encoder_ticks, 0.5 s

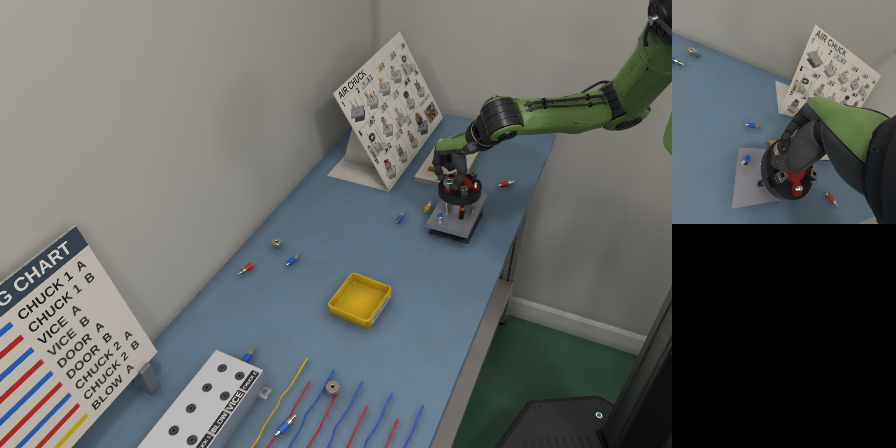R joints -16 36 123 -89 72, 372 -366 150, 2 2 -100, 56 -83 0, 16, tips 16 26 124, 15 69 125, 7 45 74, -10 41 67. Torso joints 891. Base. Camera 613 637 898, 2 -76 -65, -100 4 -7
1869,2455,3453,1031,2867,16,16,26,124,15,69,125,7,45,74,-10,41,67,891,0,0,2048

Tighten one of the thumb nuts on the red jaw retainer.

1869,2454,3453,1031,2866,0,3,39,124,28,56,124,7,45,74,-10,41,67,891,0,0,2048
